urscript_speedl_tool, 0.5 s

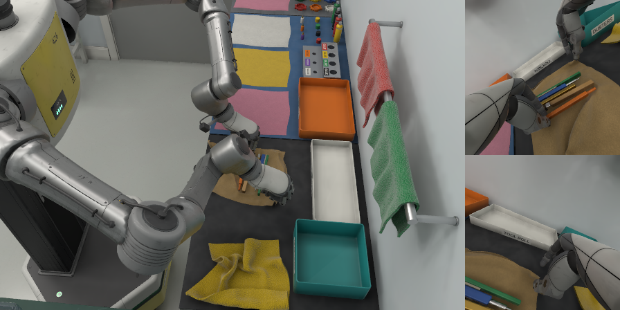R 118 988 684, 8 98 16, 95 -3 -30, 18, tips 15 28 134, 17 75 136, 7 47 80, -11 43 71. L 35 1017 854, 2 100 -7, -99 3 15, 0, tips 17 -41 135, 17 -61 136, 7 -49 67, -11 -47 61. Base. Camera 1036, 0 77 64, 100 0 0

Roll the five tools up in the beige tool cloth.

speedl(in_tool([0.000, 0.000, 0.000, 0.00, 0.00, 0.00]), a=5) # right
rq_move(212) # right
set_thumb([0.000, 0.000, 0.000]) # right
set_index([0.000, 0.000, 0.000]) # right
set_middle([0.000, 0.000, 0.000]) # right
set_ring([0.000, 0.000, 0.000]) # right
speedl(in_tool([0.000, 0.001, 0.003, 0.00, 0.00, 0.00]), a=5) # left
rq_move(255) # left
set_thumb([0.000, -0.002, -0.002]) # left
set_index([0.000, 0.000, 0.000]) # left
set_middle([0.000, 0.000, 0.000]) # left
set_ring([0.000, 0.000, 0.000]) # left
set_base([0.000, 0.000, 0.000])
